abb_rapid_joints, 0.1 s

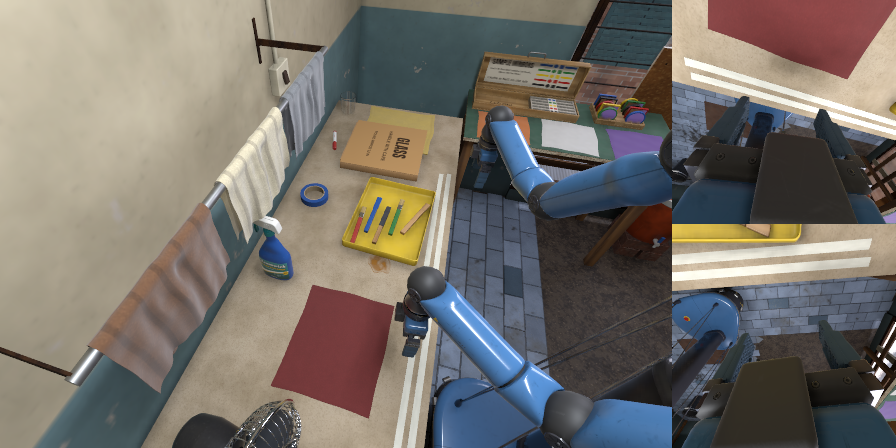R joints 72 27 77 0 -104 -72, 237 -698 1023, 0 -1 -100, 0 -100 1, 94. L joints -39 21 83 0 -104 39, 448 -82 1003, 1 -1 -100, 0 -100 1, 94. Torso joints 845. Base. Camera 553 326 1845, 12 -65 -75, -98 -17 -1
T_ROB_R: MoveAbsJ [71.6,26.8,76.8,0.0,-103.6,-71.6], vmax, fine, tool0;
T_ROB_R: g_MoveTo 94.0;
T_ROB_L: MoveAbsJ [-39.2,20.7,83.3,0.0,-104.0,39.2], vmax, fine, tool0;
T_ROB_L: g_MoveTo 94.0;
Set_torso [845.1];
Set_base [0.0,0.0,0.0];

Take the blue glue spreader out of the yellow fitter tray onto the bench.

T_ROB_R: MoveAbsJ [71.6,26.8,76.9,0.0,-103.6,-71.6], vmax, fine, tool0;
T_ROB_L: MoveAbsJ [-39.2,20.7,83.4,0.0,-104.0,39.2], vmax, fine, tool0;
Set_base [4.1,-4.0,-0.3];
